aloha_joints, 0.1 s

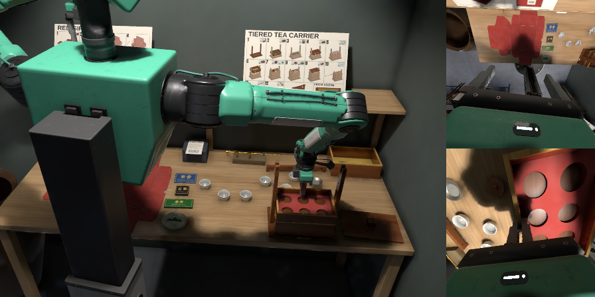R joints 72 67 -121 86 -99 41 -73, 472 -539 895, 3 -3 -100, -99 -15 -3, 7. L joints 121 57 -88 121 -61 104 -112, 423 251 1457, 0 0 -100, 0 -100 0, 110. Torso joints 886. Base. Camera -752 -481 1868, 82 18 -55, 22 -98 1
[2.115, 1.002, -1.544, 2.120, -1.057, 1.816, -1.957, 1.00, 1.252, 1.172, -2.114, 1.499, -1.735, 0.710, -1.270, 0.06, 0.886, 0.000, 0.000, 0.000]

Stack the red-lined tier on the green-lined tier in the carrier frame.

[2.114, 1.002, -1.545, 2.121, -1.058, 1.815, -1.956, 1.00, 1.261, 1.149, -2.138, 1.476, -1.706, 0.715, -1.283, 0.00, 0.886, 0.000, 0.000, 0.000]
